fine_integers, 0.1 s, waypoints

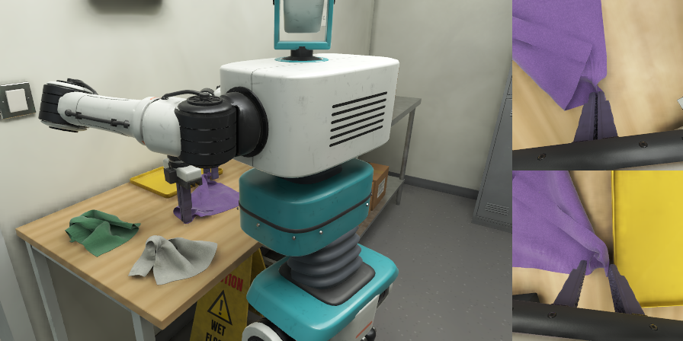R 565 -125 43, 0 0 -100, 100 -5 0, 40. L 411 77 14, 1 -1 -100, -100 5 -1, 2. Base. Camera -396 549 536, 68 -63 -38, -68 -73 -1
56475,-12543,4337,22740,21654,32,3958,41055,7673,1360,-21660,22748,-126,189,0,0,0

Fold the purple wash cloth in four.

56528,-12539,4358,22623,21763,50,3958,41030,7779,1087,-21656,22692,26,120,-6,2,2
